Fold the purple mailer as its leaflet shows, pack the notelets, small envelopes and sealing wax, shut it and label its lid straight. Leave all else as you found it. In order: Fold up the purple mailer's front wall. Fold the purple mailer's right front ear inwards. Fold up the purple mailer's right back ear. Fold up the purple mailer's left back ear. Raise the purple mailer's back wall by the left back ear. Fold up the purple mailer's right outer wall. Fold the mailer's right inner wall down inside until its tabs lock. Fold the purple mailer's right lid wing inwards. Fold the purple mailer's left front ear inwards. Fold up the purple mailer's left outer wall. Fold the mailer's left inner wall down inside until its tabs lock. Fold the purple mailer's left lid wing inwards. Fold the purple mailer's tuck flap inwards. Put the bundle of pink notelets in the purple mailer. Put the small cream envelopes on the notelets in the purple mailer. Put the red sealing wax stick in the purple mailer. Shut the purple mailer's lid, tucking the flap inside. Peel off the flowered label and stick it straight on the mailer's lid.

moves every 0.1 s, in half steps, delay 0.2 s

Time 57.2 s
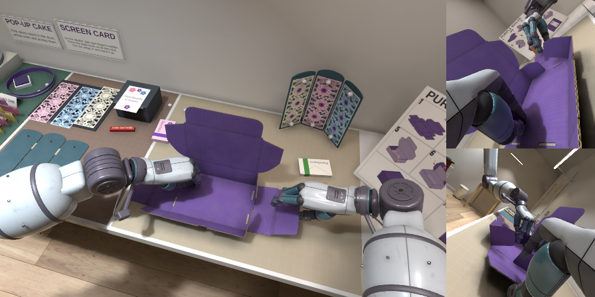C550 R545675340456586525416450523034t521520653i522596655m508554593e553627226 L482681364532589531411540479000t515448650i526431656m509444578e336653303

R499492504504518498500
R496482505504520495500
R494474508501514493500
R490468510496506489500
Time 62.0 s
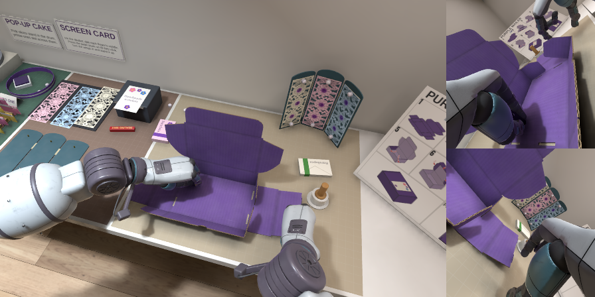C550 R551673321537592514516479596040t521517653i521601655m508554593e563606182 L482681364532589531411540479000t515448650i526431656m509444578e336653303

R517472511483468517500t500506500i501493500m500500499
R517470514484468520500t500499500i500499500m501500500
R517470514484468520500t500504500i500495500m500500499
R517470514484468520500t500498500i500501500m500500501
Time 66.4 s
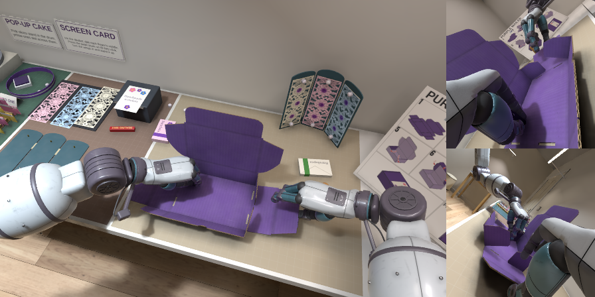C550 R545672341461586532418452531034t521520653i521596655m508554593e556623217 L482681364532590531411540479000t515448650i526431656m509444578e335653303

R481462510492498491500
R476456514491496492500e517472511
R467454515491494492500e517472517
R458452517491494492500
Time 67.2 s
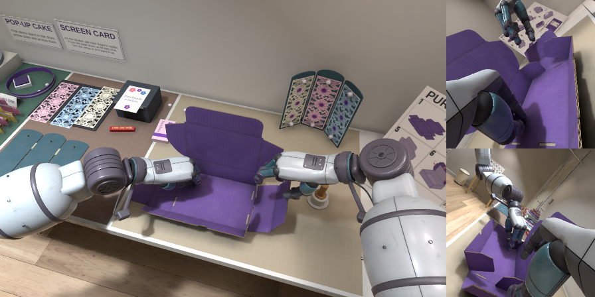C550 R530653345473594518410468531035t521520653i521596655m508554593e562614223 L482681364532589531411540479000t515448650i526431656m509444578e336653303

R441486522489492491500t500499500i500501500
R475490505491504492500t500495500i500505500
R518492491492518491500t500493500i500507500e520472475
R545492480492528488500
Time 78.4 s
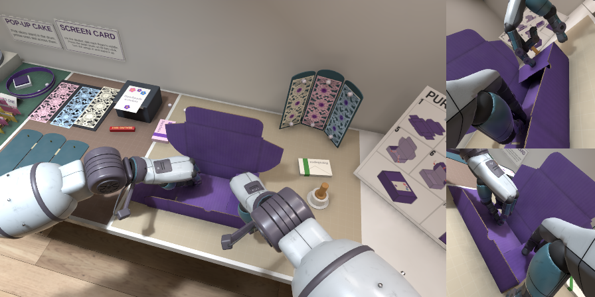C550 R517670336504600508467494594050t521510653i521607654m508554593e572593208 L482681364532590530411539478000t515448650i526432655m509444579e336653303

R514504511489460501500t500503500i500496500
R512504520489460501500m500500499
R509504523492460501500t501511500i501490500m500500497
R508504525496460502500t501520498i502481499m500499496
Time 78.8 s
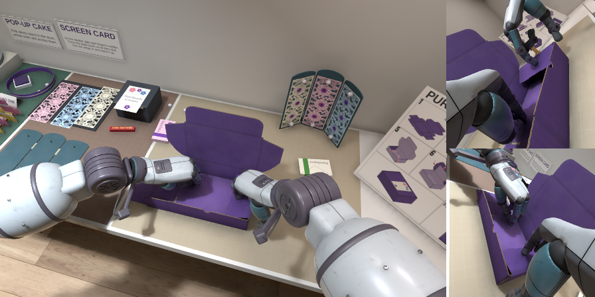C550 R520670338501600502441499581047t521512653i522604654m508554593e572592214 L482681364532590530411539478000t515448650i526432655m509444579e336653303

R508504525497460503500t501520498i502481498m500500496
R509506523499462502500t501523496i502477496m500500496e488518547
R509508523500462503500t499493501i498505501m500501504e488516547
R507508524500462503500i497511502m500500503
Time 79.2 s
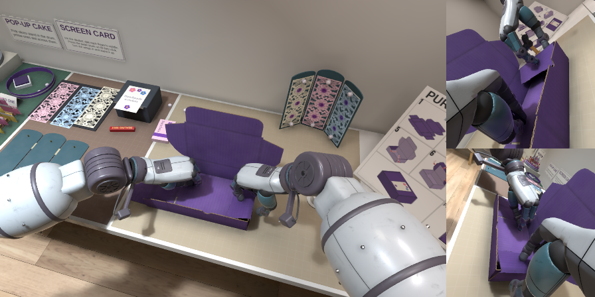C550 R521670343499600501420498561015t522534651i524585653m508554588e570597223 L482681364532590530411539478000t515448650i526432655m509444579e336653303

R505510522500460503500t499488502
R502506523500460503500i499506501m500500502
R500508518500466503500t500503500i500496500
R499508514500478503500t500507499i501493499m500500501
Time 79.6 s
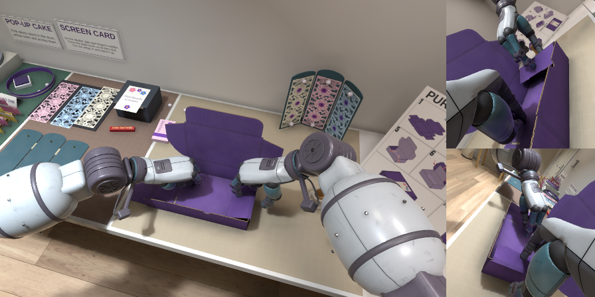C550 R522671347495600502407495535030t521524653i521595655m509554592e566601233 L482681364532590530411539478000t515448650i526432655m509444579e336653303

R496510507500490503500t501514498i502486497m500500496
R497512503t501516497i502484497
R499516502498500499500t501507499i501492499m500500496 L500514503
R500518503498500493500t500500501i500499501m500500496 L500508503
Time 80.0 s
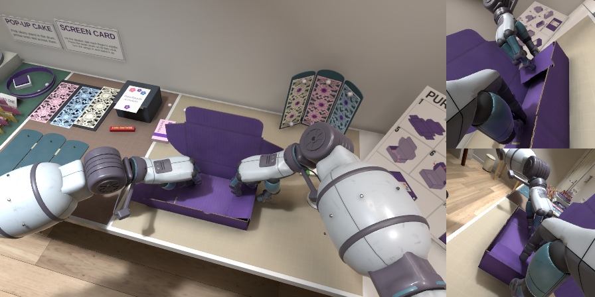C550 R521673348493600502403492525013t522536651i523585653m509554590e564603237 L482681364532590530411539478000t515448650i526432655m509444579e336653303

R497518503498500490500t500500501i500500501 L500504503
R500516503497500487500m500500499 L500504503t509478491m500500499
R502514501496500486500t500505500i500497500
R503510500496500486500t500507499i500496499 L503504500
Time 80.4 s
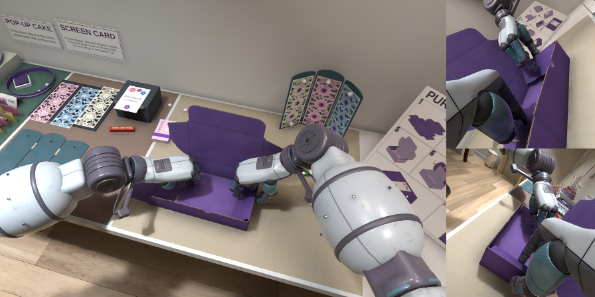C550 R522676349500600500403500525013t522535652i523583654m509554586e564604239 L482680365532590530410539478000t515448651i526434655m509444579e335653303

R503506500497500487500t500508499i500495499
R501506498497500487500t500508498i501494499
R498504499t500508498i501494499
R497502500498500496500t501509498i501493499m500500499
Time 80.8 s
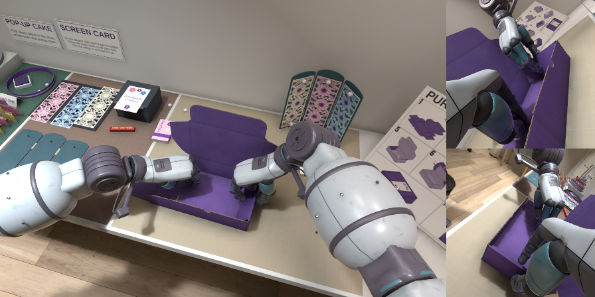C550 R522677348509600498404509525008t522538652i523580654m509554586e564602240 L482680365532590530411539478000t515448651i526435655m509444578e335652304

Rt501510498
Rt501511497i501493498
Rt500513497i501493498m500501499
Rt500513496i501493498m500501499 Lt510477491i503525489
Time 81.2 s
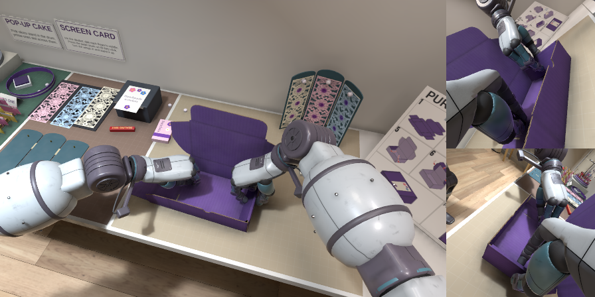C550 R522677348511599497404511525004t523540652i524576653m509554585e564602241 L482680365532590530411539478000t515448651i526435655m509444578e335652304

Rt500514496m500501499
R497502503502500504500t500515496i501493499m500500499
R499502502502500507500i501492498m500500499
R499502502502500510500t500517495i501491498m500500498
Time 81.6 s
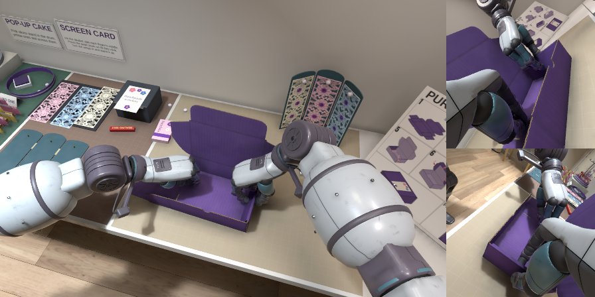C550 R523677348510599498404510525002t523542652i524574653m509555584e564602240 L482680365532590530411539478000t515449651i527435655m509444578e335652304

R499504502502500510500t501519494i502489496
R499504502503500513500i502488496
R499504502504500514500t500520493i502487495m500500499
R500504500505500519500t501521493i502486495m500500499e499506492
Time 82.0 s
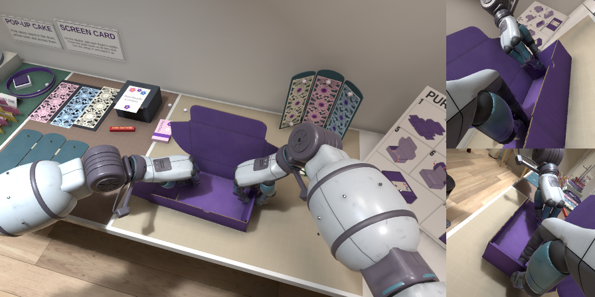C550 R523677348503600499403503525001t523543652i524573653m509555582e564603239 L482680365532590530411539478000t515449651i527435655m509444578e335652304

R502502501506498528500
R504502501507498532500t501521492i502486495m500500499
R504502501509500533500t501521492i503486495m500500498 Lt511476490i503524488
R504502501509500533500t501520492i502487495
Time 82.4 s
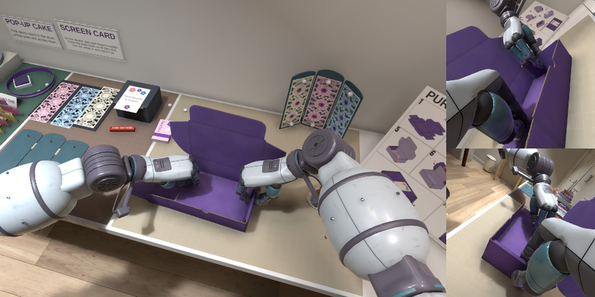C550 R524677348486599503404486525000t524546651i525569652m509555581e563605236 L482680365532590530411539478000t515449651i527435655m509444578e335652304

R504502501507500532500t501521492i503486494m500501499
R503504503505500525500t501521492i503484494m500501499 Li505524489
R500504503504500514500
R495502503500500497500i502482493m500500499
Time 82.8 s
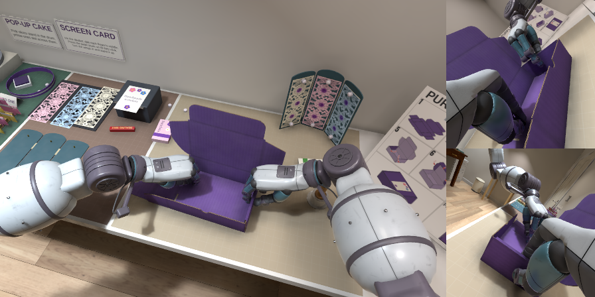C550 R525677347465593509410464524000t524549651i526570653m509556579e561611235 L482680365532590530411539478000t515448651i525435655m509444578e335652304

R490502502494500479500
R488504505493500468500e514470511
R488508505491500464500
R488514505491500464500
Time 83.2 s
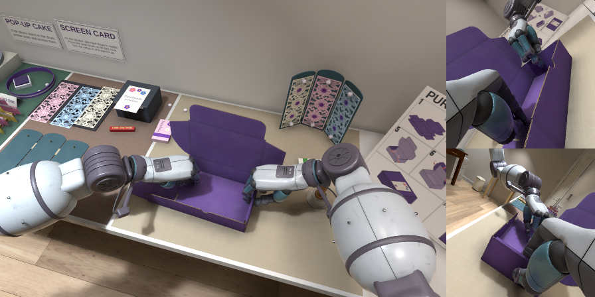C550 R524677347478597506406477525000t524549651i525570653m509556579e563607235 L482680365532590530411539478000t515448651i525434655m509444578e335652304

R488522505491500464500
R488528505491500464500
R489536504492500465500
R491542505493500471500
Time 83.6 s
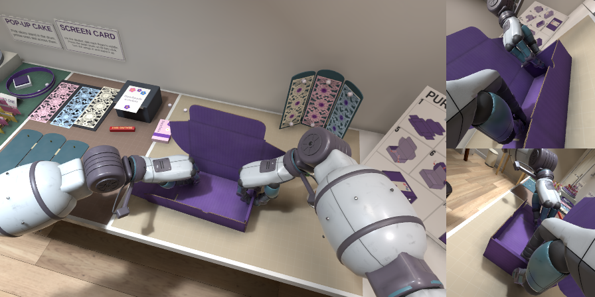C550 R523677348504600499403504525000t524548651i525569652m509556579e564602239 L482681365532590530411539478000t514448651i525434655m509444578e335652304

R495542503494500479500
R497532503497500487500
hold
hold
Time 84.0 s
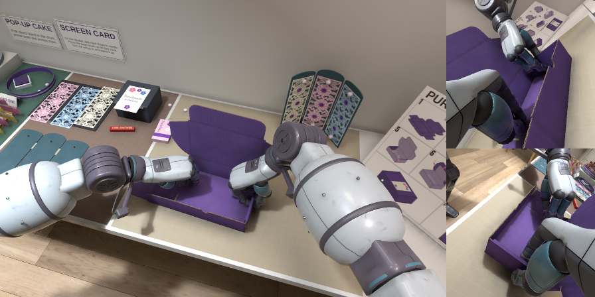C550 R523680348520598495405520525000t524545652i525566651m509556579e563602243 L481681365532590530411539478000t514448651i525434655m509444578e335652304

R504524501500500503500t500522492i502488495
R510508500501506514500t500511497i501494498 L506516499t512476490i505523490
R516490500505512525500t500499500i500499500e513496469 L506526499
R516476500508510528500i500500499e514492465 L506526499t510478492i505527488
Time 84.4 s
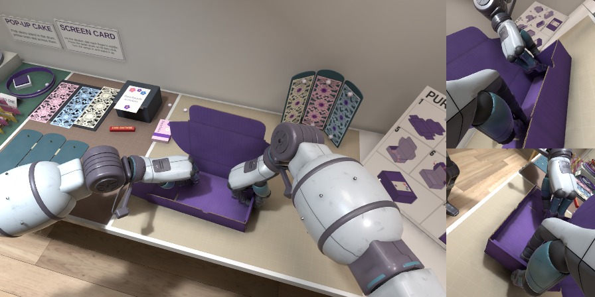C550 R523680348514599495405515528000t524545652i525567651m509556579e563602242 L481681365533590530411540478000t514447650i525434655m509444578e335653303

R512462502508506525500i500500499
R505442504506504515500t500499500i500499499 L504524501
R504432501502506507500t500498500i500500499
R511434496500516503500t500493500i499505501m500500501
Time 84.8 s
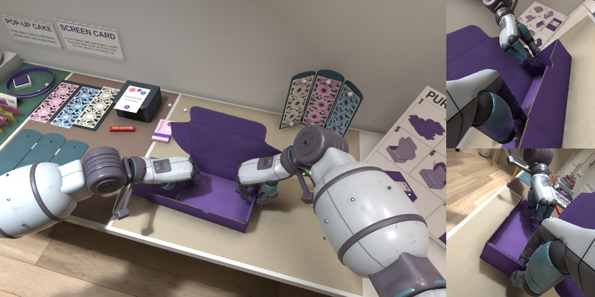C550 R524672348501600500406501533000t524543652i525569651m509556579e566600236 L482681365532590530411540478000t514446650i525433655m509444578e335653303

R518450491499524504500t499488501i498514503m500499506
R524468486499532504500t498486501i497519503m500499505
R525482485499536504500t498486501i497519502m500499509
R525488485499538504500m500500505e519468448
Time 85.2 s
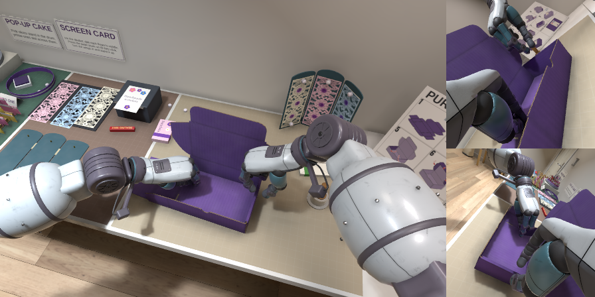C550 R527660346499600500412499548014t523533653i523580654m509555583e569594229 L482681365532590530411540478000t514446650i525433655m509444578e335653303

R527486486499538504500m500500507
R530488486499540504500m500500505
R528490484501540506500
R528490484502538504500
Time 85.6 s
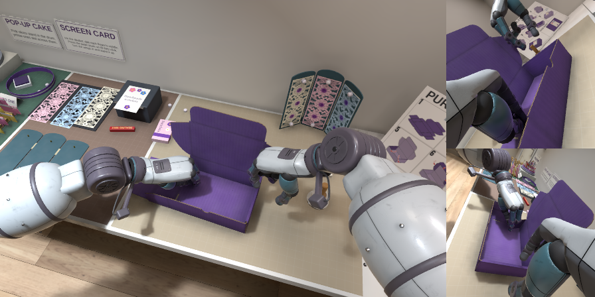C550 R532657342496600499429498571029t522524653i522592654m509554591e573588218 L482681365533590530411540478000t514446650i525433655m509444578e335653303

R528488484500538503500
R528490484499538504500
R528490484499538504500
R527492489500538503500
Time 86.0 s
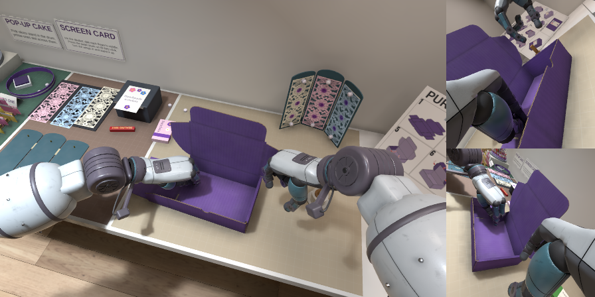C550 R537654338494600501452496588030t522523653i522592654m509554592e575581208 L482681365533590530411540478000t514446650i525433655m509444578e335653303

R525494495499538504500
R525502505500536510500
R524506517500532516500
R523514535502530520500
